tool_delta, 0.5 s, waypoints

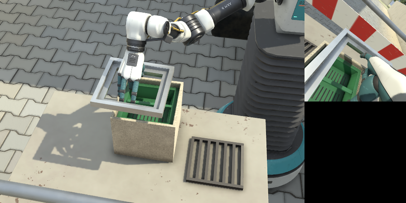R -48 895 925, 2 100 6, -25 6 -97, 94, tips 14 -21 117, 25 135 105, 5 40 64, -12 138 105, -28 100 105. Base. Camera 1145, 0 72 70, 100 0 0

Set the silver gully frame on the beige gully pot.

R500500496499500500502t501485491i499506494m500500500r500508491l500500500 B492569483
